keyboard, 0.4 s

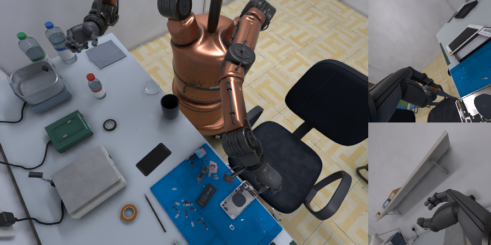R -251 410 446, 49 -15 -86, -87 -12 -48, 29, tips 13 18 105, 20 60 105, 5 60 105, -9 34 55. L 277 675 124, 19 97 -12, -81 22 54, 5, tips 7 -30 102, 18 -47 105, 5 -49 106, -8 -26 62. Camera 793, 3 88 47, 100 -3 0

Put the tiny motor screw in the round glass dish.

L> r5 s1 e1 x5
